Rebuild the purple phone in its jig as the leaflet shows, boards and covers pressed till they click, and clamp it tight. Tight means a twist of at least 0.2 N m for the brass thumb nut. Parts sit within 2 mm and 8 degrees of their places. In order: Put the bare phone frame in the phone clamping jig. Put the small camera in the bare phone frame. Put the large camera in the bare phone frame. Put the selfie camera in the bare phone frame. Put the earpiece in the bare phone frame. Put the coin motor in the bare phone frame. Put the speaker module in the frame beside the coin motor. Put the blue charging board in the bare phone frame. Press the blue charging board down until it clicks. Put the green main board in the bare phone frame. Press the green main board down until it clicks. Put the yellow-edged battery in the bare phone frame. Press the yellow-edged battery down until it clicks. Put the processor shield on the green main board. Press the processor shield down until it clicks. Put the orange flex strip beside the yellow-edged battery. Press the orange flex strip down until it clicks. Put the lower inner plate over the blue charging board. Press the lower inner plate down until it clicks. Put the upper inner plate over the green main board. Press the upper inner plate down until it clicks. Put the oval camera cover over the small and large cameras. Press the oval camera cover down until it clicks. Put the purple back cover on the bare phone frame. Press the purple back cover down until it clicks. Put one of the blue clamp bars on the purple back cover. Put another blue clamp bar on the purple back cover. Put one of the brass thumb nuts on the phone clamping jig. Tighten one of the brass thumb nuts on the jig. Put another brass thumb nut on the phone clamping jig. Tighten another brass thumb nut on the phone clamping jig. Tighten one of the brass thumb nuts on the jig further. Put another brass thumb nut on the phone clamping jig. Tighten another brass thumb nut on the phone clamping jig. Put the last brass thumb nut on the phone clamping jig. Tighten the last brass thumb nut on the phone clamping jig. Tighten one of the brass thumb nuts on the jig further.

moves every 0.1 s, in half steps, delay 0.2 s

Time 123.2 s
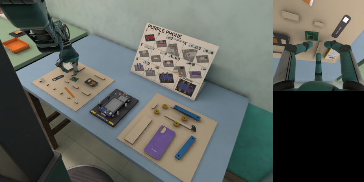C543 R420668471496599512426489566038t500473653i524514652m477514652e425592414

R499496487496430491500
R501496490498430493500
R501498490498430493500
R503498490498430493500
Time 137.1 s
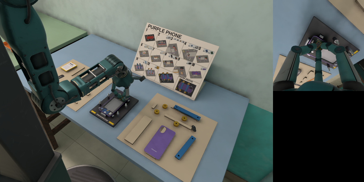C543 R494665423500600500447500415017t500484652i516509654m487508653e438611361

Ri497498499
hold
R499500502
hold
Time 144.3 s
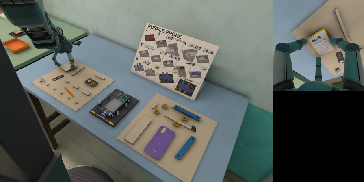C543 R407673493500600500484500401073t500455652i539523653m461522653e421586419

hold
Rt500503500m503499500
Rt500505500m504497500
hold
Rt500505500m505497500
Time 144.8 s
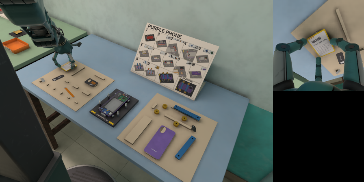C543 R407673493500600500484500401072t500456652i539523653m462522653e421586419

Rt500502499i497498499m503499499
Rt500504499i492496499m506496499
Rt500505499i491495498m507496498
Rt500505499i490494498m508495498
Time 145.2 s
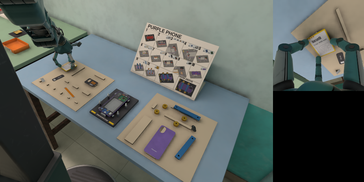C543 R407673493500600500484500401066t500460652i539522652m465520653e421586419

Rt500505499m508495498
hold
hold
R501496498
R501486498
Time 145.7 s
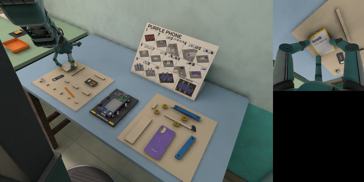C543 R407673493500600500484500401061t500464651i538522652m468518652e421586419

R502472501500502500500
R503458497500508500500
R512446487500532500500
R522444473500556500500
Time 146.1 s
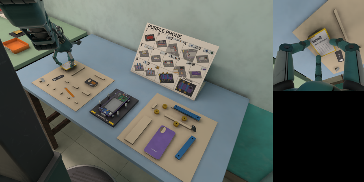C543 R407667493500600500481500402060t500464651i538522652m469518652e422590415

R533458466500568500500
R538476461498572499500
R538490461498572499500
R537496463499572498500
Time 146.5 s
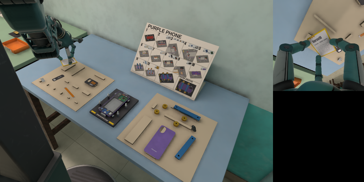C543 R413659486499600500441500419060t500464651i538522652m469518652e423595409

R534498466501572498500
R531500469502574501500
R529502479505572504500
R526502491509570505500
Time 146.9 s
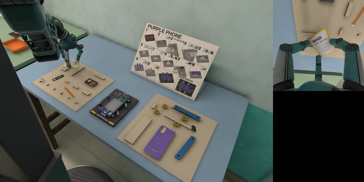C543 R420658479499600502408500460060t500465651i538522652m469518652e424596408

R522502504514568508500
R519502514518566511500
R517502521521566514500
R516502523522566517500
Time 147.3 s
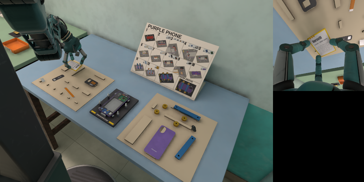C543 R425659479496599513401495509060t500464651i538522652m469518652e426595410

R521502522520564518500
R524502519519564520500
R527502514517566521500
R531504509515566521500
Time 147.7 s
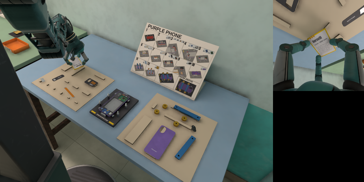C543 R429659485494595531417478551060t500465651i538522652m469518652e429594411

R534504503512566522500
R536502498510566524500
R538500492508566525500
R539502486506566524500
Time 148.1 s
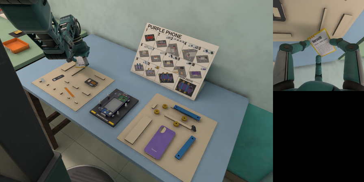C543 R437660486497590543461460583060t500465651i538522652m469518652e435595410

R543502481504566524500
R543500479504566524500
R542498475504566524500
R544498471504566524500
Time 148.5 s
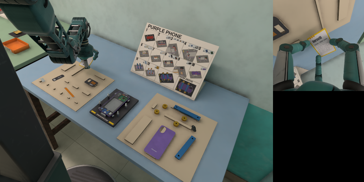C543 R444660483502589545505455589060t500465651i538522652m469518652e441598406

R544496469504566524500
R543496466504566524500
R543494464504568524500
R542494460502568523500
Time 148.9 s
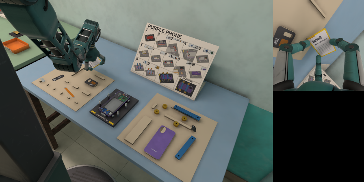C543 R454659476509589545553458574060t500465651i538522652m469518652e446602399

R540494455501566525500
R537496450499566525500
R532496445498566522500
R529496440496568522500
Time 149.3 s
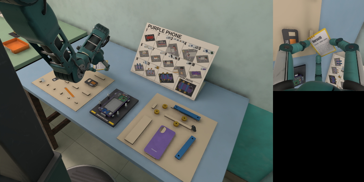C543 R463658466514591538591473533060t500465651i538522652m469518652e448606389

R525498434494566523500
R519498431489566524500
R512500427485564523500
R509502424483564522500
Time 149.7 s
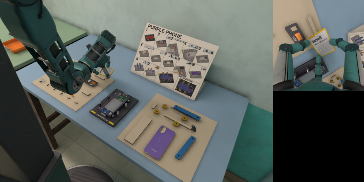C543 R468657451514596525599489487060t500465651i538522652m469518652e447609378

R503502422481564524500
R501502423481566522500
R504502428483566518500
R508502434486568515500
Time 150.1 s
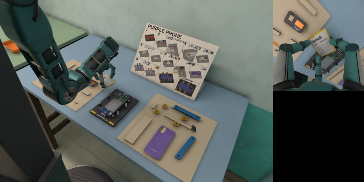C543 R469658437506599509586499448060t500465651i538522652m469518652e443610368

R518500445491568510500
R526500451495570505500
R533502455498570501500
R537506456498570499500
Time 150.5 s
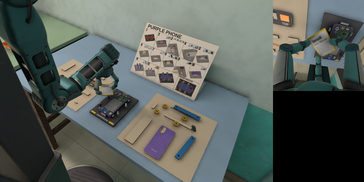C543 R472658424500600500550500414060t500465651i538522652m469518652e437611360

R536514460498564499500
R530520467498556499500
R521526479501542498500
R509524490501528498500
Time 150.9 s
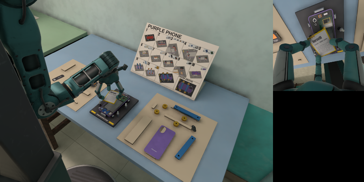C543 R480661416499600500505500400060t500465651i538522652m469518652e432610356

R503516497499514498500
hold
hold
hold
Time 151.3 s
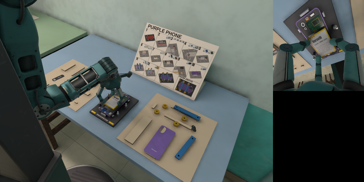C543 R481664415500600499492499400060t500465651i538522652m469518652e430610354

R496514501501502498500
R493526502499504496500
R496522501499504496500
R498510499t500502499
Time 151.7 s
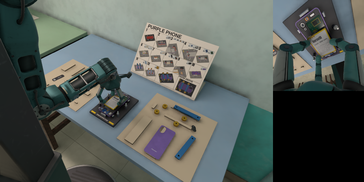C543 R480668415502600499490499400060t500465651i538522652m469518652e429610353

Rt500499500i493496499m502499499
Rt500493501i498499500m496502500
Rt500490501i502501500m492505500
Rt500490501i503502500m491505501
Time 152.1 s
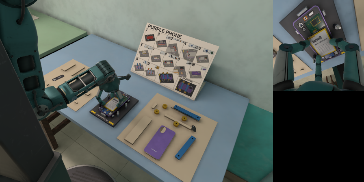C543 R480668415502600499490499401062t500463651i538522652m468518652e429610352

Rt500495500
Rt500498500
hold
hold
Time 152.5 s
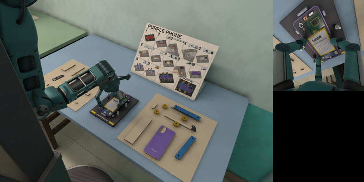C543 R480668415503600499490500401076t500454652i540523652m460523653e429610352

hold
R499498502
R500494500t500503500i498499500m503499500
R502494499t500508500i493496500m507496500
R505498497t500512500i490494500m511494500
Rt500512500i490494500m511494500
R503502497501500502500t500512500i490494500m511494500
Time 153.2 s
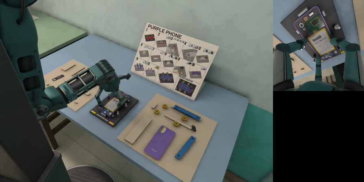C543 R481667415503600499490500401068t500459652i537521652m463521653e429610353

R503502497t500501500i499499500m502499499
R505500497t500504499i494497498m506496498
R505500497t500502500i498499500m503498500
R505500497t500504500i496498500
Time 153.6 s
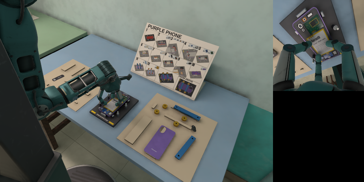C543 R481668414501600500490500401047t500469652i528516652m473516652e429610353

R505500497499500502500t500503501m502499501
R505500497t500501500i499499500m501499500
R505500497t500504499i495497499m506496498
R503500497t500501500i499500500m501499500
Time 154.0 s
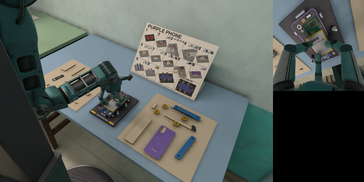C543 R482668413501600500490500401038t500473652i525514652m476514653e429610354

R503500497i499499500
R503502497m498501501
R502506499t500499500
R502510499
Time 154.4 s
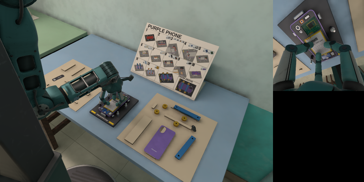C543 R483668413501600500490500401034t500474652i523513652m479512652e429610354

R500512500
R500512500
R500516500500500500500m499501500
R500520500i500500501
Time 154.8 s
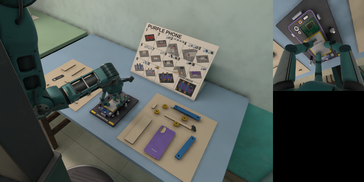C543 R483669413501600500490500401035t500474652i523513652m478513652e430610354

hold
R500516500i500500501
R500504500i501500501
R500490500t500498501i501501501m498501501
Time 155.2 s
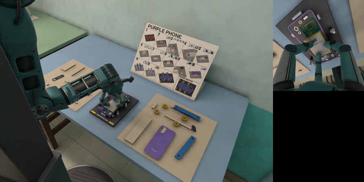C543 R483669413501600501490501401035t500474652i523513652m478513651e430610355

R500472500499500502500i502501501
R500460500
R498470499t500499500
hold
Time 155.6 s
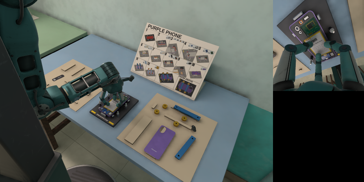C543 R484666413500600500490500401038t500472653i524514653m476514652e430610355

R500500500
hold
R502498501t500503500i497498500m502499500
R500490500t500509500i495497500m507496500
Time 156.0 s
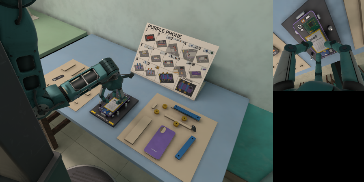C543 R483663413500600500490500401039t500472653i524514653m476514652e430610355

R500482500t500511500m509495500
R500486500t500506500i495497500m504498500
Rt500504500i495497500m504498500
R500500500t500503499i496498499m503498499
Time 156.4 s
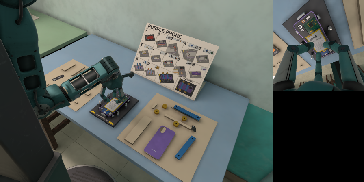C543 R483661413500600500490500401025t500481653i520511653m482510652e430610355

Rt500507497i493496496m508496497
Rt500501499i498499499m501500499
Rt500498501i500500501m499500501 B500500496
B500500490
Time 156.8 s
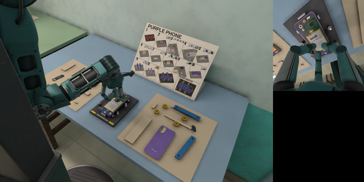C543 R483661413500600500490500401013t500486651i514508651m487507651e430610355

B500500482
B500500475
B500500468
B500500462
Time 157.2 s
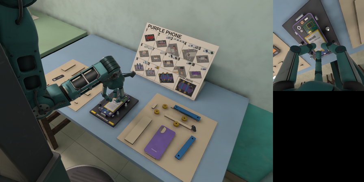C543 R486661410500600500485500401018t500483653i515509653m485509652e430610355

B500500455
B500500449
B500500443
R502500499 B500500438
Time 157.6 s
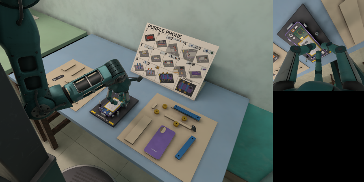C543 R493661404500600500475500403018t500483653i515509653m485509652e432610355

B500500433
B500500428
B500500424
B500500421
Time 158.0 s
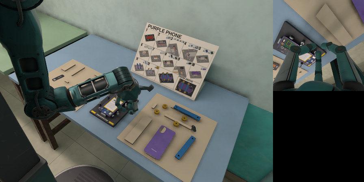C543 R504661392500600500458500409018t500483653i515509653m485509652e435610355

B500500418
B500500416
B500500414
B500500413
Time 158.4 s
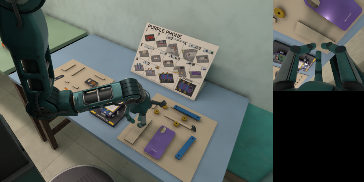C543 R514661374500600500438500422018t500483653i515509653m485509652e438610354

B500500412
B500500412
B500500413
B500500415
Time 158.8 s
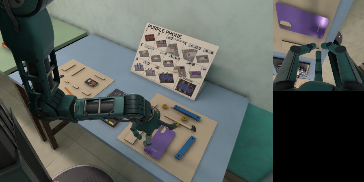C543 R519661352500600500420500440018t500483653i515509653m485509652e441610353

B500500417
B500500419
B500500422
B500500426
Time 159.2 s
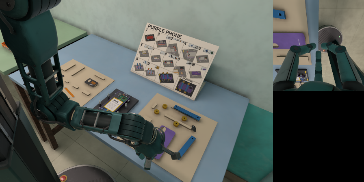C543 R519661331500600500408500462018t500483653i515509653m485509652e443610351

B500500430
B500500435
B500500441
B500500446
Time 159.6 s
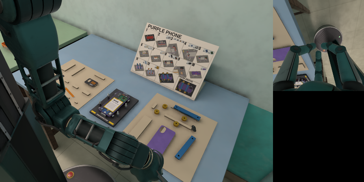C543 R514661311500600500401500484018t500483653i515509653m485509652e445610348

B500500451
R499500502 B500500458
B500500465
B500500472
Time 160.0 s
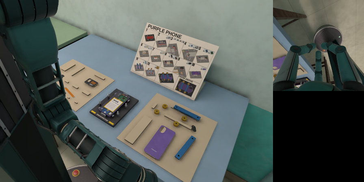C543 R509661301500600500400500498018t500483653i515509653m485509652e445610347

B500500478
B500500485
R502500501
B495500499
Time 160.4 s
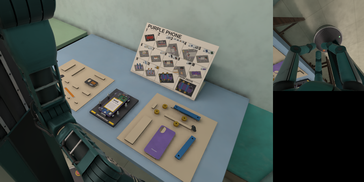C543 R505661295500600500400500505018t500483653i515509653m485509652e445610346

B485500501
B471500500
B458500500
B447500501
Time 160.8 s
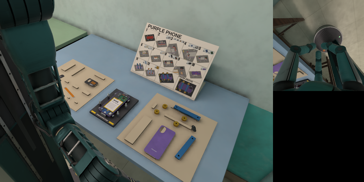C543 R503661295499600500400499506018t500483653i515509653m485509652e440610347

B440500501
B436500501
B437500500
B441500500
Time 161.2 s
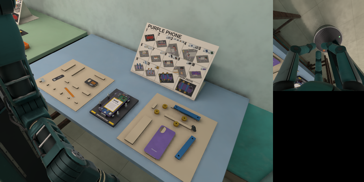C543 R479661301500600500400500506018t500483653i515509653m485509652e416610353

B448500500
B458500501
B470500500
B484500500
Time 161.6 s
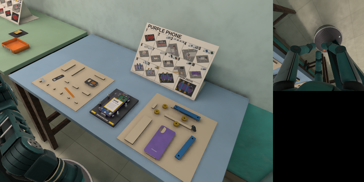C543 R456661307500600500400500506018t500483653i515509653m485509652e395610358

B495500504
B501500515
B501500530
R501500502 B500500545
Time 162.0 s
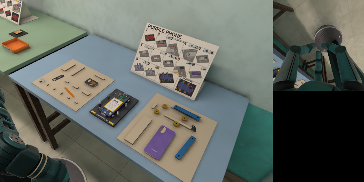C543 R451661308500600500400500505018t500483653i515509653m485509652e391610359

B500500558
B500500567
B500500573
B500500575
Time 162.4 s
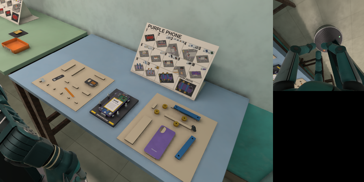C543 R457661319500600500400500491018t500483653i515509653m485509652e390610361

B500500574
B500500570
B500500563
B500500552
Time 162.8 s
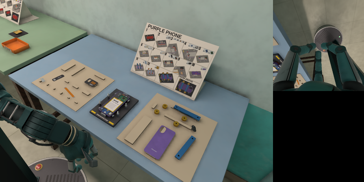C543 R463661337500600500405500470018t500483653i515509653m485509652e388610363

B500500539
B500500525
R501500498
hold
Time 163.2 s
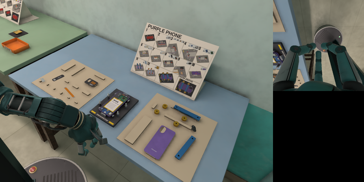C543 R465661349500600500410500457018t500483653i515509653m485509652e387610364

hold
hold
hold
R499500504t500501500i499499500
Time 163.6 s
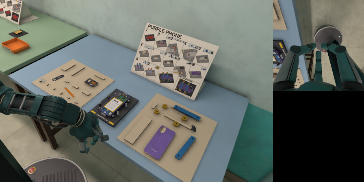C543 R465661350500600500410500456018t500483653i515509653m485509652e387610365

R486496519500494500500t500505500i495497500m504498500
R474494542500484500500
R471494575500466500500t500505500i495497500m504497500
R474498601500448500500t500505500i495497500m505497500
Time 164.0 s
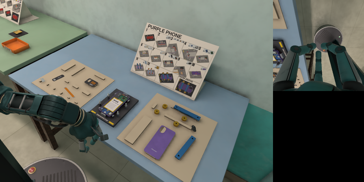C543 R462660354500600500413500451011t500487653i512507653m487507653e384610365

R472500615500440500500t500505500i495497500
R468500616502438501500t500505500i495497500m505497500
R458500613502438501500t500505500m505497500
R447500608502440501500t500503498i495497497m504498498
